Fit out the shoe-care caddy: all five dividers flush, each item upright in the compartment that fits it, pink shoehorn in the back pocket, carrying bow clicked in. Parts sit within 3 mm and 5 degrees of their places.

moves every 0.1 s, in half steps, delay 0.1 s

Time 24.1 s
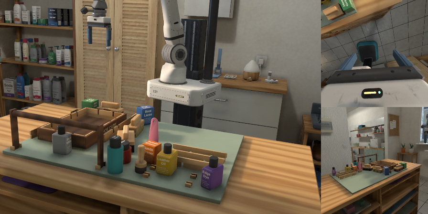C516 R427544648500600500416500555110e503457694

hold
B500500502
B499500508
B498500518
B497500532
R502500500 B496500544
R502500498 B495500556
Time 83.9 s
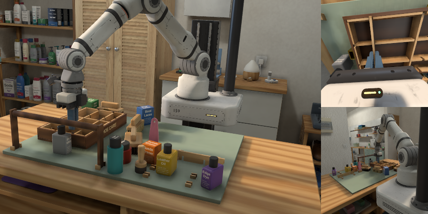C516 R430602512500600501535499594004e485492567

hold
R500502502500500498500
R500504502
R500506500
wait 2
R500498502
R500492502500500500500
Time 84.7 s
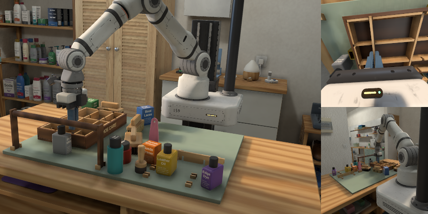C516 R430602512500600501535499594004e485492567

R500480502
R502470500500500500500
R500470500
R500480500
R500488500
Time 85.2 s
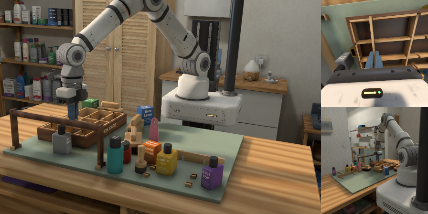C516 R430598512500600501534499594004e486490568

hold
hold
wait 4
R500500500
R500504500500500502500
R500508500
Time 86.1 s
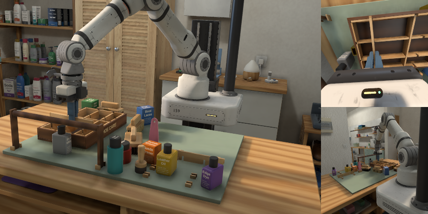C516 R430596512500600501535499594004e487489568

R500510500
R500512500
R500512502
R500512502
R500510500
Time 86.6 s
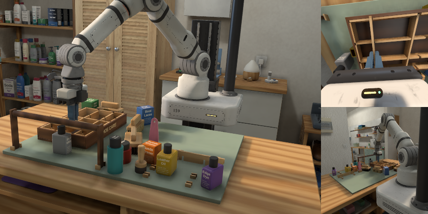C516 R430599512500600501535499594004e486490568

R500510500
R500508500
R500506500
R500506500
R500506500
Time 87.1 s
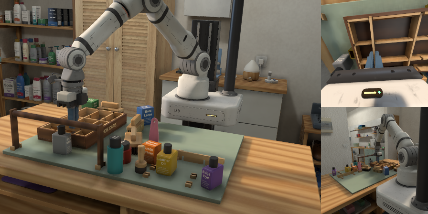C516 R430601512500600501535499594004e486491567

R500506500
R500506500
R500506500
R498508500500500502500
R500500500
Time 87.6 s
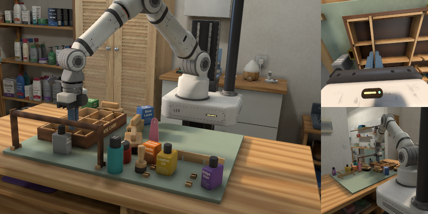C516 R430602512500600501535499594004e485492567

hold
R500500500500500500500
hold
hold
hold
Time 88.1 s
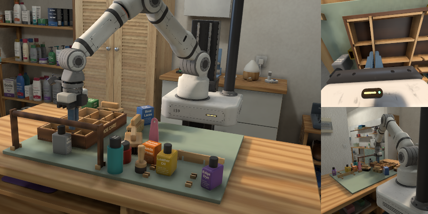C516 R430602512500600501535500594004e485491567

R500502502
R500504502
hold
R500506500
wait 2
R500498502
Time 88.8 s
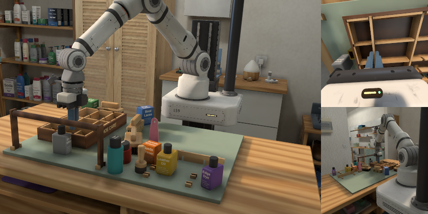C516 R430602512500600500535500594004e485491567

R500492502
R500480502
R500468500
R500468500
R500478500
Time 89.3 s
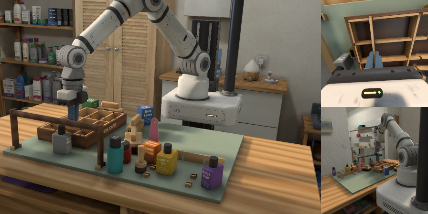C516 R430599513499600501534500594004e486490568

R500490500
R498494500
hold
R500498500
hold
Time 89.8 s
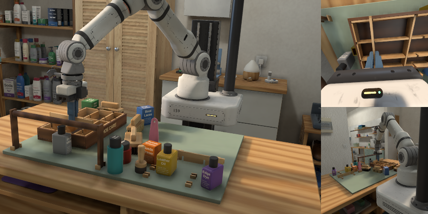C516 R430596512499600501535500594004e487489569

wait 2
R500502500500500502500
R500504500502500504500
R500506500
R500510500
R500512500
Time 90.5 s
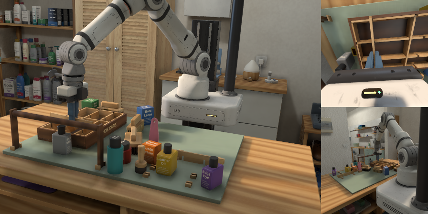C516 R430597512498600502534499594004e487489568

R500512502
R500512500
R500512500
R500512500
R500508500
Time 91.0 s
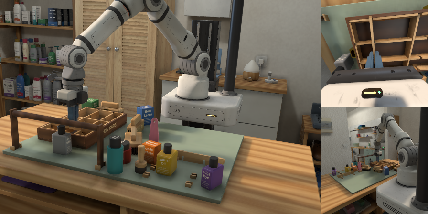C516 R430600512498600502535499594004e487490567

R500506500
R500506500
R500506500
R500506502
R500504502
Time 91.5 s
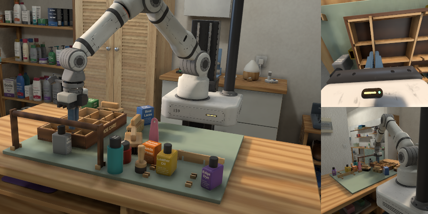C516 R430602512498600502535499594004e486491567

R500506502
R500508500
R500500500
hold
hold
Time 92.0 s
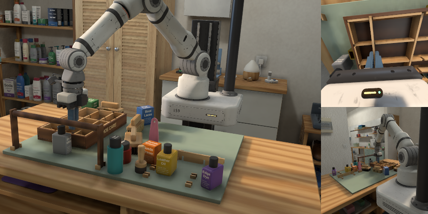C516 R430602512498600501535499594004e486491567

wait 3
R500502500
R500504500
R500506500
hold
hold
R500498502
R500492502
R500480500
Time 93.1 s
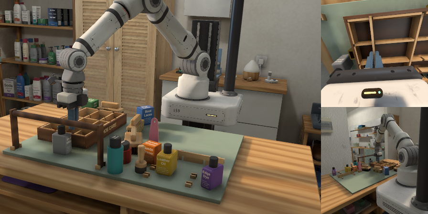C516 R430602512498600501535499594004e486491567

R500470500
R500470500
R500480500
R500488500
hold
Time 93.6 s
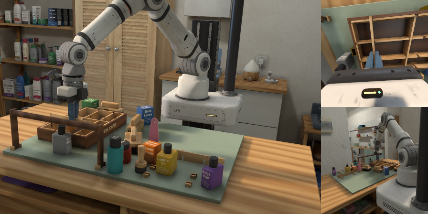C516 R430597512498600502535499594004e487489568

hold
hold
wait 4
R498504500
R498508500
R498512500
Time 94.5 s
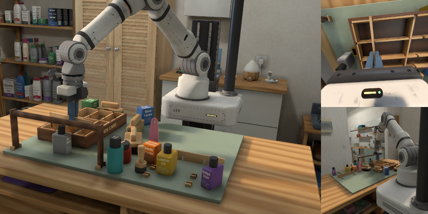C516 R430597512498600502535499594004e487489568

R500512502
R502512502
R500512502
R500512500
R500512500
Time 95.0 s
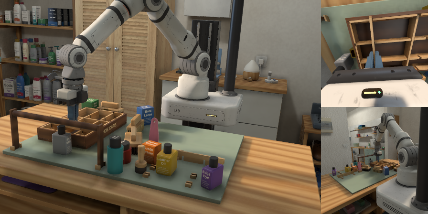C516 R430600513498600502535499594004e487490568

R500508500
R500506500
R500504500
R500506500
R500506500
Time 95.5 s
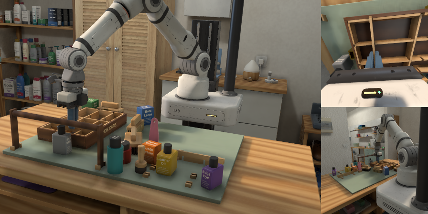C516 R430602513498600502535499594004e486491567

R500506500
R500500500
hold
hold
hold
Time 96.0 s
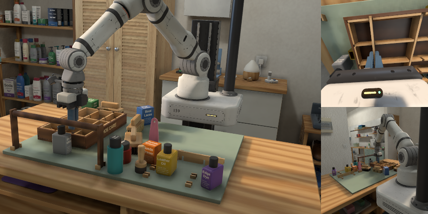C516 R430602512498600502535499594004e486491567

hold
hold
R500502500
R500504500
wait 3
R500498500
R500490502
R500480500
R500470500
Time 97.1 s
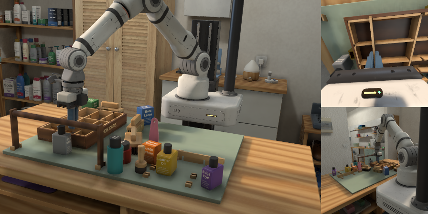C516 R430601513498600502535499594004e486491567

R500472500
R500480500
R500490500
R500494500
hold
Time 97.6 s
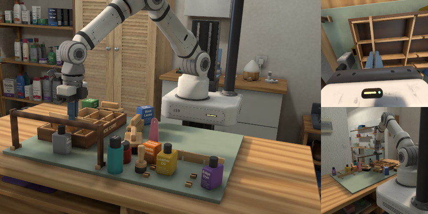C516 R430596512498600502535499594004e487489568

hold
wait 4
R500504500
R498508500
R498510500
R500510500
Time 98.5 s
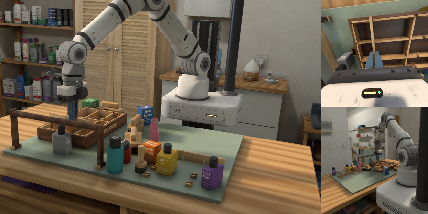C516 R430597512498600502535499594004e487489568

R502512500
R502512502500498500500
R500512502
R498512500
R500510500
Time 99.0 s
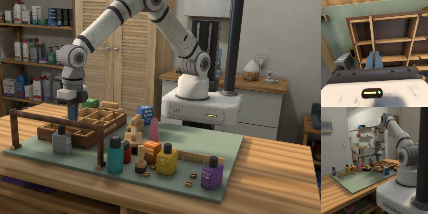C516 R430600513498600502534499594004e487490567

R500506500
R500504500
R500504500
R500506500
R500506500
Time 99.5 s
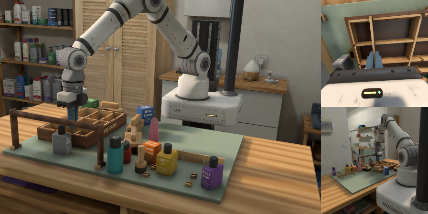C516 R430602513498600502534499594004e486491567

R500506500
R500508500
R500500500
hold
hold
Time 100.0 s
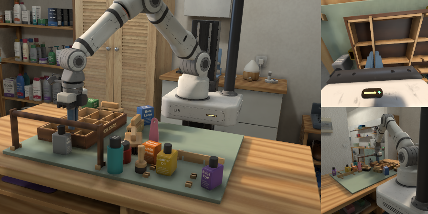C516 R430602512498600501534499594004e486491567

hold
hold
hold
R500502500
R500506500
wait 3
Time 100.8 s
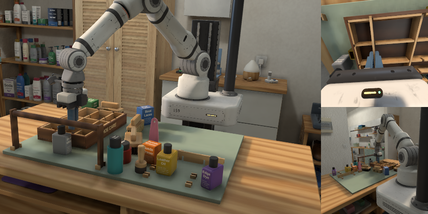C516 R430602512498600501534499594004e486491567

R500500500
R500492500
R500480500
R500470500
R500472500
R500480500
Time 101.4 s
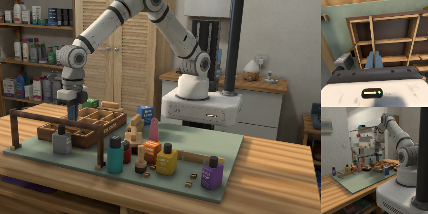C516 R430599512498600502534499594004e487490568

R500488500
hold
hold
hold
hold
hold
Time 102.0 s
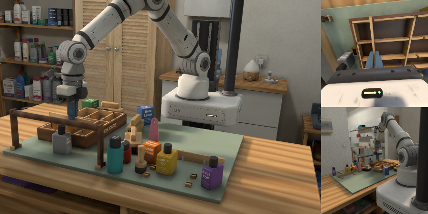C516 R430596512498600502534499594004e487489568

hold
R504502500498500496500
R506504499497500494500
R506504499497500494500
R504502500498500496500
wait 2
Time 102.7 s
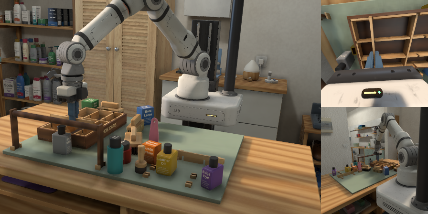C516 R431597512501600500534500594004e487489568

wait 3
R500502500
R500504500
R500508500
R500510500
R500512500
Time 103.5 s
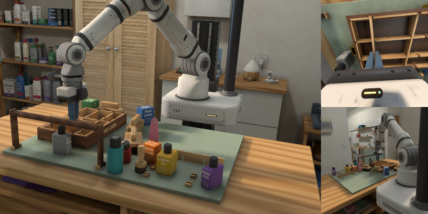C516 R431598512501600500534500594004e486489568

R500512500
R500512500
R500510500
R500508500
R500506502
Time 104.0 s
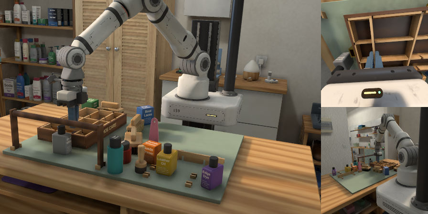C516 R431601512501600500534500594004e486491567

R500506502
R500506500
R500506500
R500506500
R500506500
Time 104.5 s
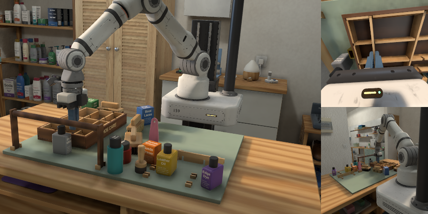C516 R431603512502600500534500594004e485492567

R500506500
R500508500
R502510500
R502512500
R500512500
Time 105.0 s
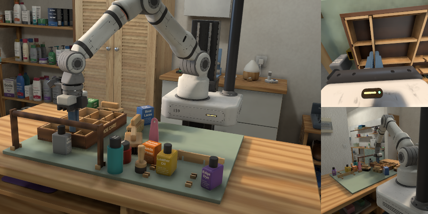C516 R431605512501600500534500594004e485493567

R500510500
R500506500
hold
hold
R500500500
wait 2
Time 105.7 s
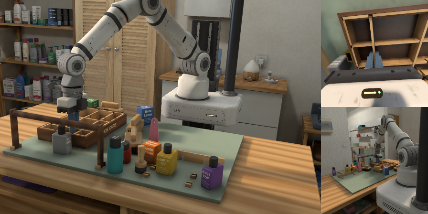C516 R431606512502600499534500594004e484493566

hold
R500500500500500500513
hold
hold
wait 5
R500474500
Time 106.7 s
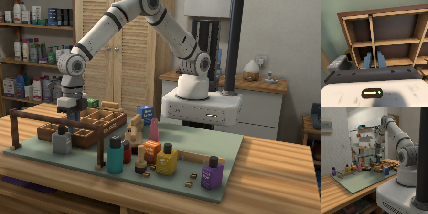C516 R431606512502600500534500594017e484493566

R506450499
R531428491
R562426480
R589436468
R605452462500500500508
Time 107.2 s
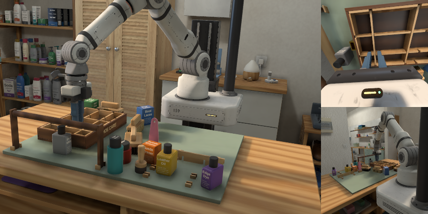C516 R437594510501600499534500594017e490486569

R613464460
R617468459
R617474459502500500500
R617478457
R617480457
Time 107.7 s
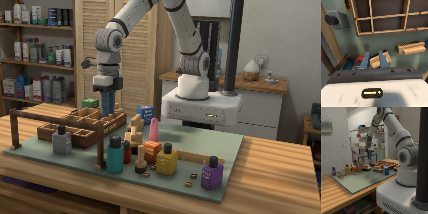C516 R465584500501600500534500594025e507477568

R619484459
R619488459
R619492457
R619498457500502500500
R619504457
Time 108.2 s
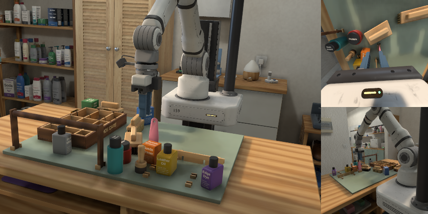C516 R495581490500600500534499594025e521474565

R617516459
R613530460
R599554465
R582572471
R549576482
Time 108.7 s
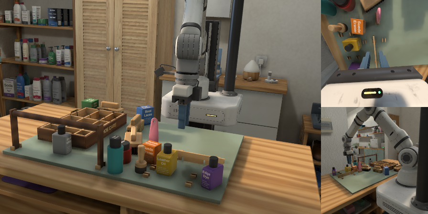C516 R523587480500600501535499594025e533478558

R519564492
R502542500
R500524502
R500510500
hold
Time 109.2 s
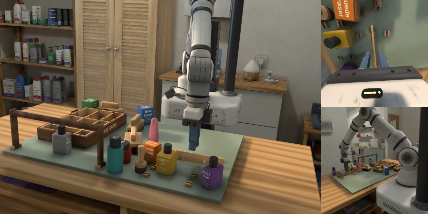C516 R530601478500600501535499594025e535484551

hold
R500500500
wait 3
R502504500
R506510499
R504522500
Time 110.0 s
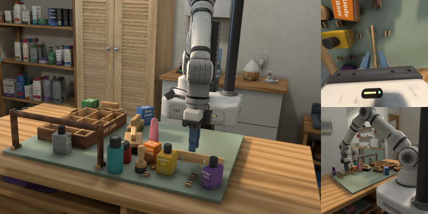C516 R530601478500600500535500594025e535484550

R502530500
R500530500
R500524500
R500514500
R500508500
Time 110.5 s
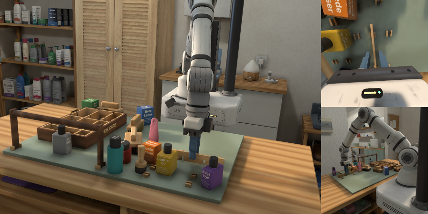C516 R530608477500600500535499594025e535487547

hold
hold
R500500500500500500475
hold
hold
hold
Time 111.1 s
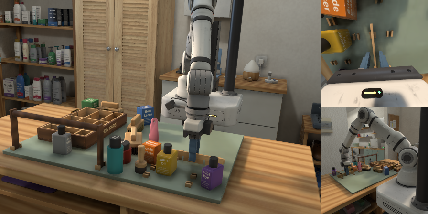C516 R530609477500600500535499594024e535488547

R500498502
hold
hold
hold
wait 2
R500484500
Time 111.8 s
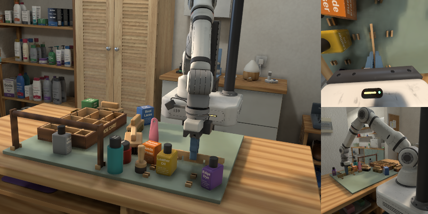C516 R530609478500600500535499594004e535488547

R500466500
R500438500
R498420504500496500500
R482404518500480500500
R463404531500462500500
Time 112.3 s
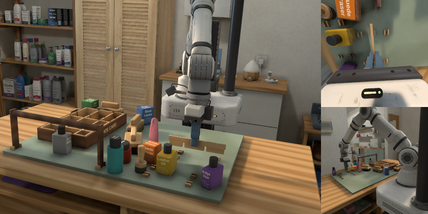C516 R530596478500600500533500595004e535483552

R448422543500446500500
R442444549502440500500
R440462552502438502500
R438470550502438500500
R440478550500436500500
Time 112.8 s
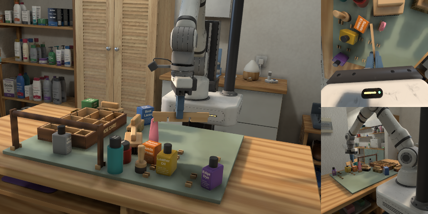C516 R516580489500600500485500599004e531472566

R440484550500436500500
R440486550500436502500
R438488552502438502500
R438490552502438500500
R440492550500436500500
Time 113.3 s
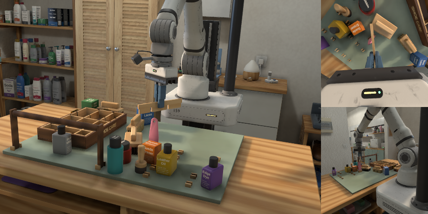C516 R501576502500600501435500576004e526467575

R440496550500436500500
R440498550500436502500
R440500550500438502500
R440500550500438502500
R440502552502436500500
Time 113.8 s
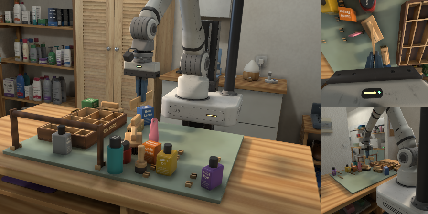C516 R486575514500600500405500531004e521464583

R440504550502436500500
R440508550500436500500
R440508550500436502500
R440510552500436502500
R440512550500438502500
